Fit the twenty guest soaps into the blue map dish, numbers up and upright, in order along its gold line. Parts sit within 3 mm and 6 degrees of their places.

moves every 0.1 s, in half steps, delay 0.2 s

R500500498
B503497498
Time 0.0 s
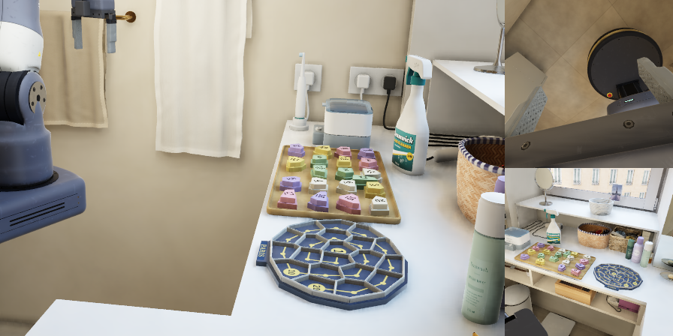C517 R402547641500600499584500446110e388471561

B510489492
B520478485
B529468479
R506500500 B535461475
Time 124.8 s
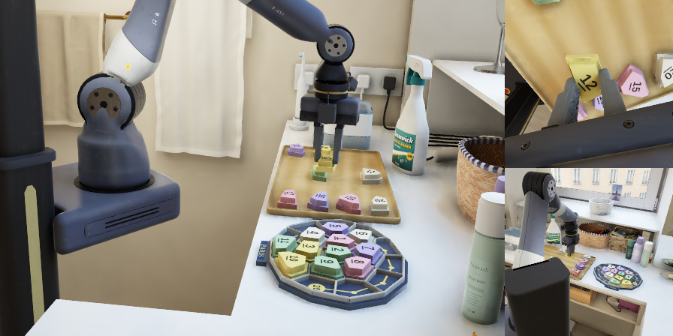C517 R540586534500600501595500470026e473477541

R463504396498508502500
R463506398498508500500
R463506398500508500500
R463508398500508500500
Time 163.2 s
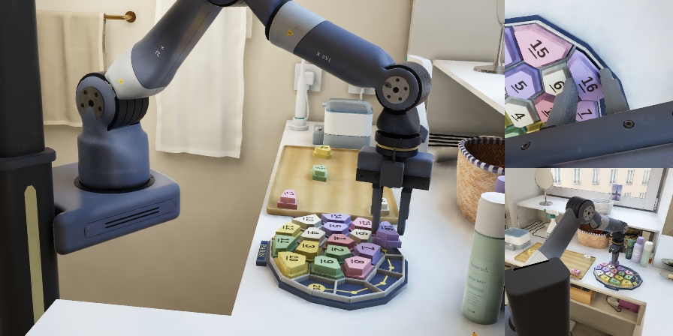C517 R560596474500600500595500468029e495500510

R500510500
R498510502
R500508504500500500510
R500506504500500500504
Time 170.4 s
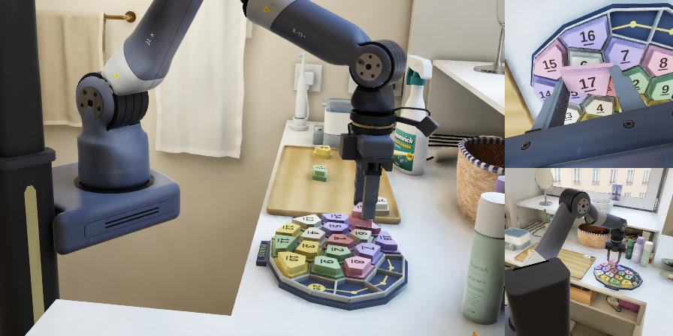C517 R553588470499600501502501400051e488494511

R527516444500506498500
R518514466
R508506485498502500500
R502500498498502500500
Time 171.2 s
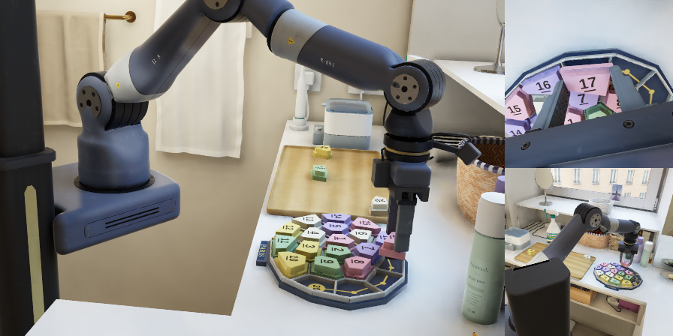C517 R560592457500600500497500400051e495506502

R498498502
hold
hold
R497512504
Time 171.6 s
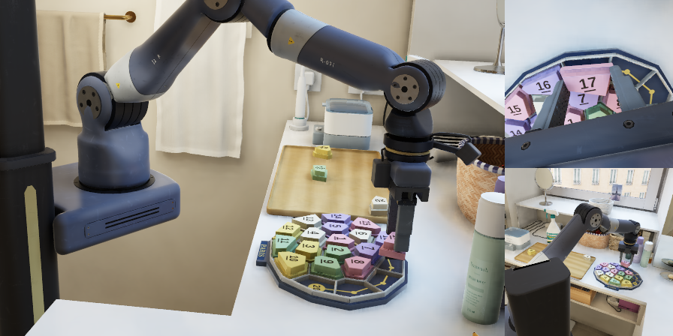C517 R560592457500600500497500400051e495506503

R497524504
R498526502
R498520500
R498516500
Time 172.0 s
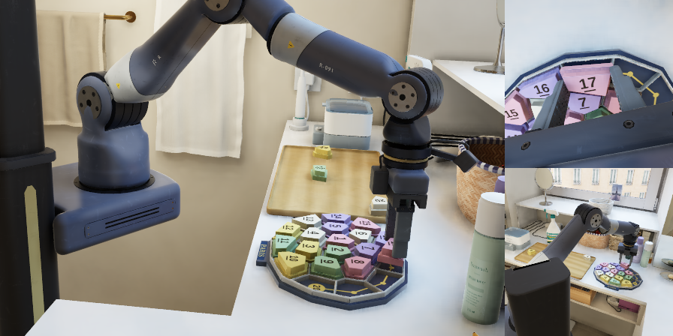C517 R560596457500600500497500400051e495507502

R498510502
R498506502
R498504502500500500510
R500502502500500500503
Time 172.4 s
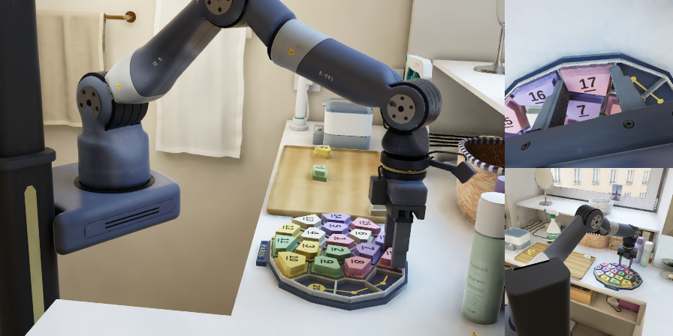C517 R560599457500600500497500400051e496508502

hold
R499500504
hold
hold
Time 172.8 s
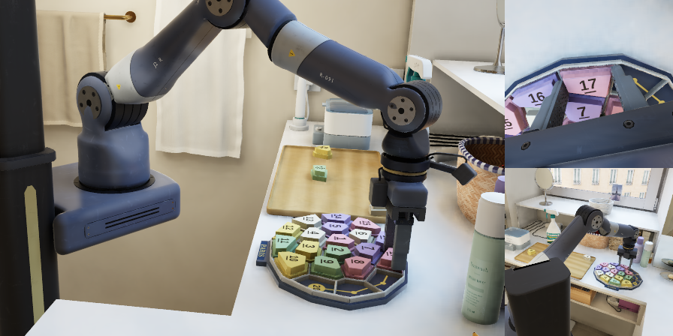C517 R560599457500600500497500400054e496508502

hold
hold
hold
R498478502
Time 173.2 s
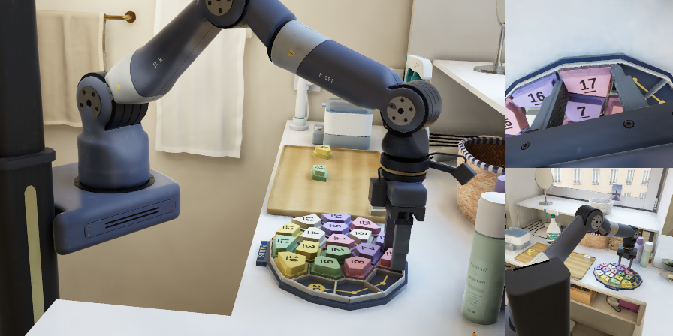C517 R560599457500600500497500400054e496508502

R499458506500500500509
R495454529
R491466558500498500500
R488474584
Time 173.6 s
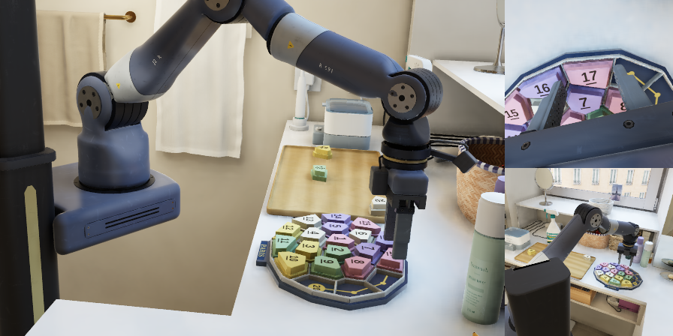C517 R559593460500600500497500400063e494504504

R486480598500498500500
R484484603500496500500
R484488603
R484492603502498500500
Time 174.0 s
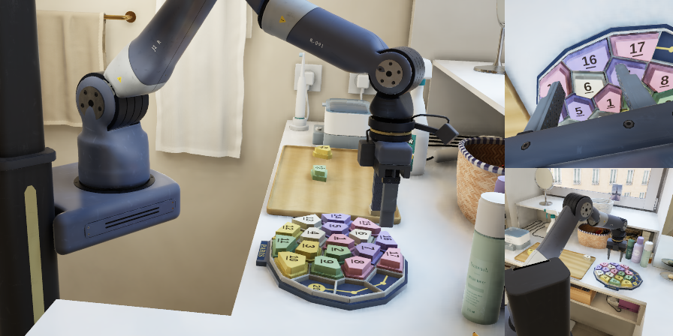C517 R556588482500600500500500400063e490493515

R485492607502496500500
R485494605
R485496607500498500500
R485498605500498500500
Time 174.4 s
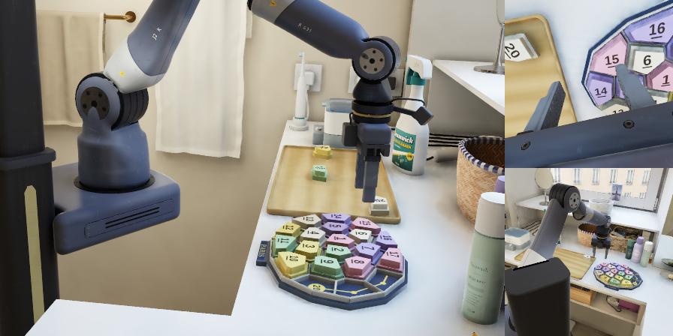C517 R553587502500600500501500400063e485486527

R485500605500496500500
R484502603502496500500
R482502603
R485502605502498500500
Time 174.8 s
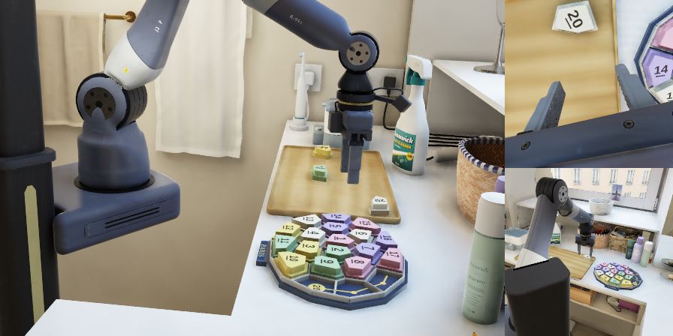C517 R549588527500600500504500400063e481482537

R485504607500496500500
R485508607
R484510603502498500500
R486512596502496500500
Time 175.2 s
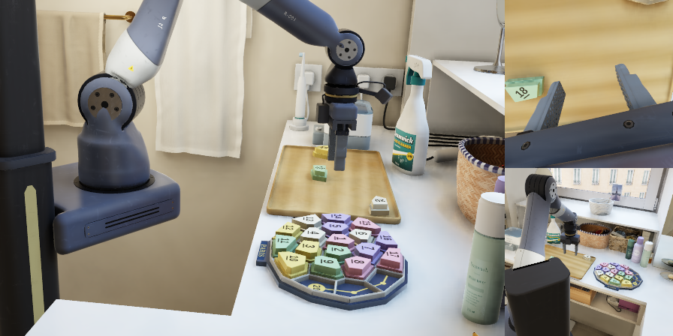C517 R546589550500600499506499400063e479480546

R486512586
R490512564502498500500
R493510541502498500500
R496506521
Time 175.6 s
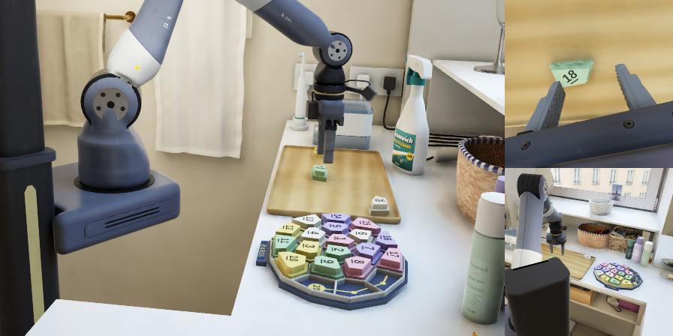C517 R544592567500600500508500400063e479481553

hold
hold
hold
hold
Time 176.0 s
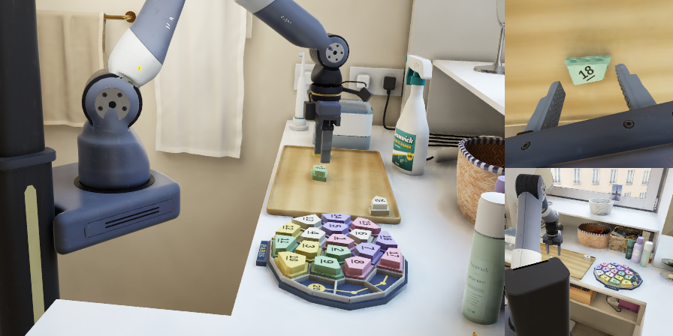C517 R544592569500600500508500400063e480481554

hold
R500500496
hold
hold
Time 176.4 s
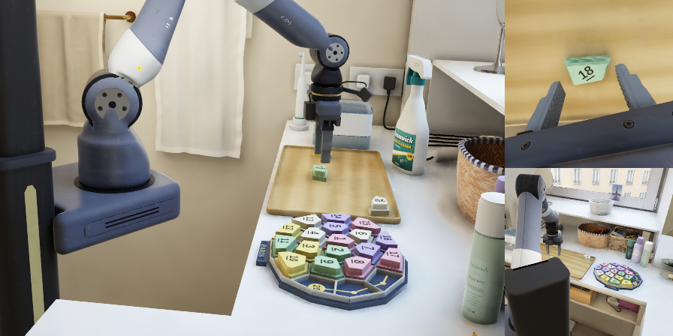C517 R544592568500600500508500400063e480481554

hold
R498518500
R498536500
R498536500
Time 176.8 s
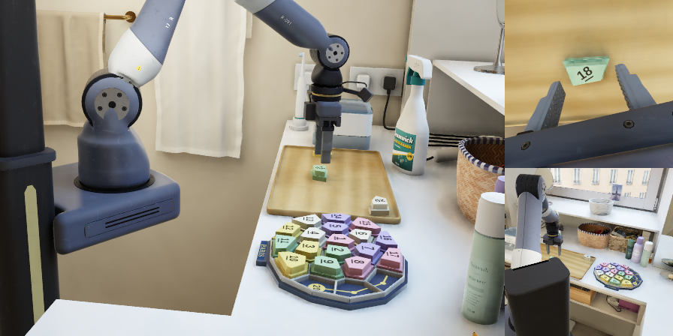C517 R544594568500600500508500400063e480481554

R498526500
R498514500
hold
hold
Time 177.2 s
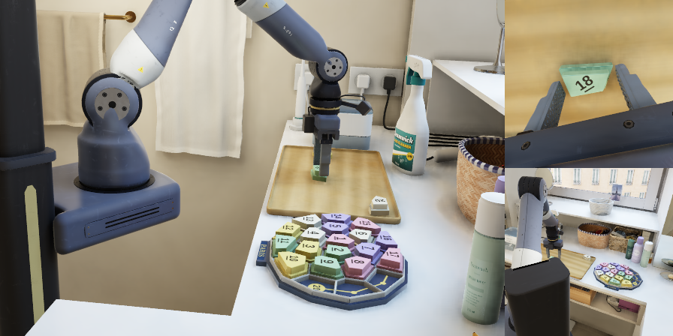C517 R543600568500600500508500400063e484484555

R500498498500500500485
hold
hold
R498500500500500500495
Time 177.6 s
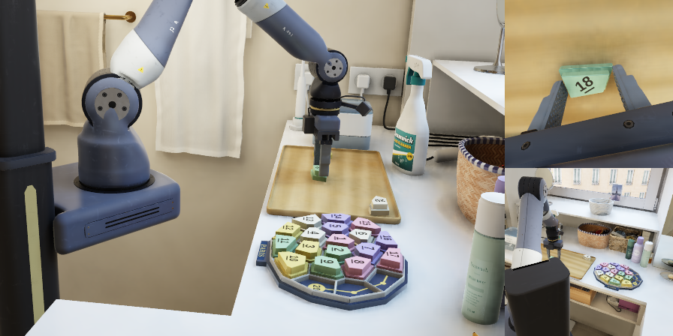C517 R544600568500600500508500400051e484484555

hold
hold
R500488500
R500474500
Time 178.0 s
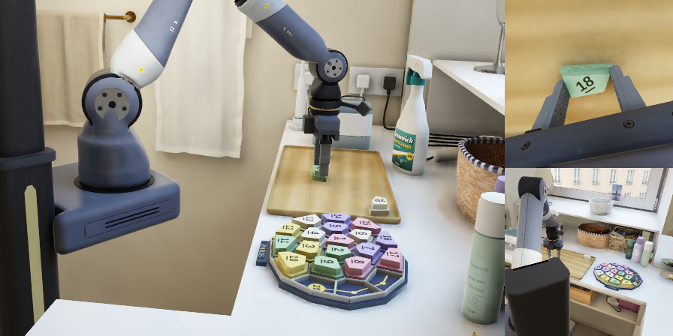C517 R543600568500600500508500400050e484484555

R500462500
R499458494500502500500
R500462470500504500500
R505468439500508500500
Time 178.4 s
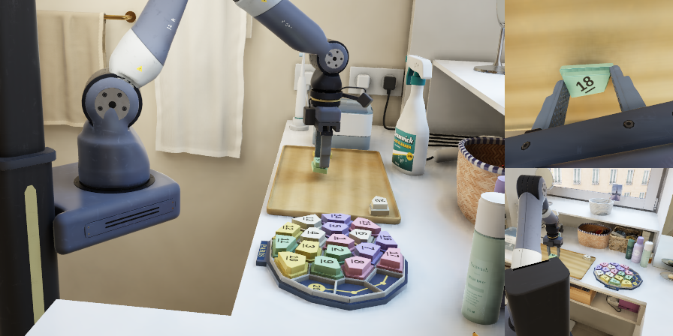C517 R544593568500600500507500400050e480481554

R506476415500510500500
R508482400500510500500
R507488394498512500500
R507492394498512500500
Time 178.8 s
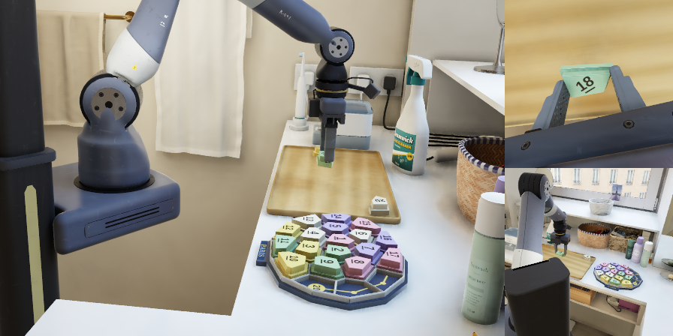C517 R545587548500600501500501400050e477479547

R507494394498512500500
R507494392500512500500
R507496394500512500500
R507498392498514500500
